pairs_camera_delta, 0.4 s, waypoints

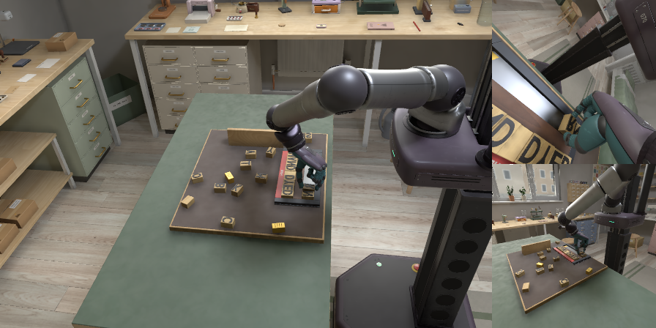R 194 65 1264, -7 91 41, 99 13 -11, 19, tips 15 23 124, 15 69 125, 7 45 63, -10 43 56, -22 42 51. Base. Camera 901, -7 -78 -62

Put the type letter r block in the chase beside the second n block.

position x=-3 y=+7 z=+3 rotation rx=-0.9 ry=+3.3 rz=-4.1 grip=-15 thumb thumb_x=+1 thumb_y=+14 thumb_z=-3 index index_x=+2 index_y=-13 index_z=-3 middle middle_x=+0 middle_y=-1 middle_z=+0 ring ring_x=+0 ring_y=+0 ring_z=+0 little little_x=+1 little_y=+0 little_z=+0 | base forward=+0 left=+0 turn_left=+0.0
